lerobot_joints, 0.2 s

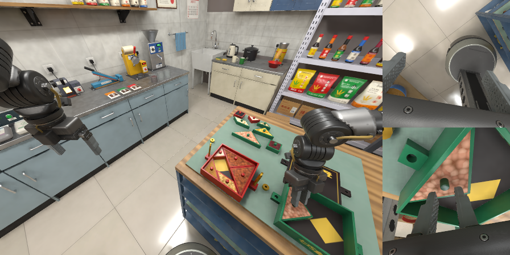R joints 119 51 -135 132 -73 21 152, 301 -378 81, -40 -7 -91, 18 -98 0, 24. L joints 145 52 -127 129 -78 30 159, 394 364 243, 0 0 -100, 0 -100 0, 110. Torso joints 748. Base. Camera 135 0 571, 75 0 -66, 0 -100 0
{"right_j1.pos": 118.5, "right_j2.pos": 50.6, "right_j3.pos": -134.7, "right_j4.pos": 132.3, "right_j5.pos": -73.2, "right_j6.pos": 20.6, "right_j7.pos": 152.0, "right_grip.pos": 22, "left_j1.pos": 144.8, "left_j2.pos": 52.4, "left_j3.pos": -127.2, "left_j4.pos": 129.2, "left_j5.pos": -77.8, "left_j6.pos": 29.5, "left_j7.pos": 159.3, "left_grip.pos": 100, "t1.pos": 747.6, "forward.pos": 0.0, "left.pos": 0.0, "turn_left.pos": 0.0}

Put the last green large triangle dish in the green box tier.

{"right_j1.pos": 125.5, "right_j2.pos": 51.3, "right_j3.pos": -132.9, "right_j4.pos": 134.2, "right_j5.pos": -76.5, "right_j6.pos": 27.7, "right_j7.pos": 152.3, "right_grip.pos": 22, "left_j1.pos": 144.8, "left_j2.pos": 52.5, "left_j3.pos": -127.2, "left_j4.pos": 129.2, "left_j5.pos": -77.8, "left_j6.pos": 29.5, "left_j7.pos": 159.3, "left_grip.pos": 100, "t1.pos": 747.9, "forward.pos": 0.0, "left.pos": 0.0, "turn_left.pos": 0.0}
